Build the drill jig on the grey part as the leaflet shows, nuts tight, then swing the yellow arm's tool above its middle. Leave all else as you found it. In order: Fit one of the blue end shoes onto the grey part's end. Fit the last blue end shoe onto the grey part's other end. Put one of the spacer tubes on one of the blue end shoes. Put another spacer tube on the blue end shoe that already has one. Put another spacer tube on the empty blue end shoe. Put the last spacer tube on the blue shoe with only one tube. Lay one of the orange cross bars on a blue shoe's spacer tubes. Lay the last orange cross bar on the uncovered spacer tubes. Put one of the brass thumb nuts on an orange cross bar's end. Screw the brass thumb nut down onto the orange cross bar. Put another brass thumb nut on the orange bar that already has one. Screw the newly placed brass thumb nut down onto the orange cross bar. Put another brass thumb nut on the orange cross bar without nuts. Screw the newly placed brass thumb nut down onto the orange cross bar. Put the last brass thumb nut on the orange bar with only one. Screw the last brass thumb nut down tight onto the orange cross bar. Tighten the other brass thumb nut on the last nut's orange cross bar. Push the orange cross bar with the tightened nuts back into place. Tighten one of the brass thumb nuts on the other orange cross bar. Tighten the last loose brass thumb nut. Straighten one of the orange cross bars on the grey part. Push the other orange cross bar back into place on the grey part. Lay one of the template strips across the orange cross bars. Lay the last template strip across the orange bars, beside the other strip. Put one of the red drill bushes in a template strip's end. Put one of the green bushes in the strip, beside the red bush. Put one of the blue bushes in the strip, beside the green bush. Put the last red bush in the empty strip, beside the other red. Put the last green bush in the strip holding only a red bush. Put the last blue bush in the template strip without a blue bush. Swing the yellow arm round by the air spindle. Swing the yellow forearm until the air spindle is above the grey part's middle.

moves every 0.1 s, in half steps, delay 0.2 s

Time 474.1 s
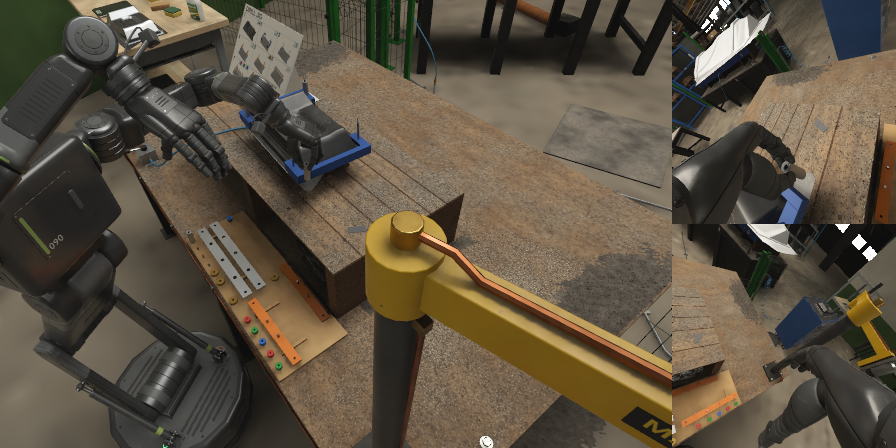C546 R432613399499600500594500466096t515488623i521606624m504606625r487607622l472604602e367593346 L475675478499600500400499506008t515468624i524446626m507443625r490458556l478458551e399650533

L577466580501496496500
L571462584501494498500
L563456588501492498500
L556452589503490499500t504486496i497511496
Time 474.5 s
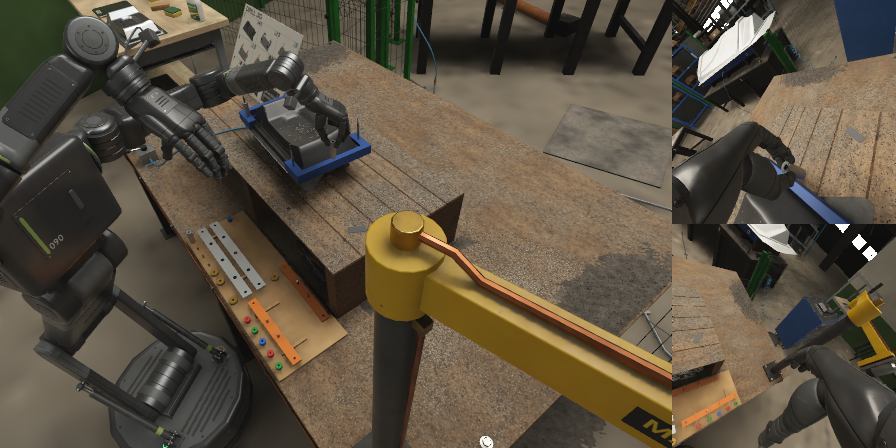C546 R432613399499600500594500466096t515488623i521606624m504606625r487607622l472604602e367593346 L492669493499600500400499504008t515468624i524446626m507443625r490458556l478458551e404648528

L546446594503486497500e527464467
L536448592503484497500e526456469
L523466577501486496500
L512490554501488498500
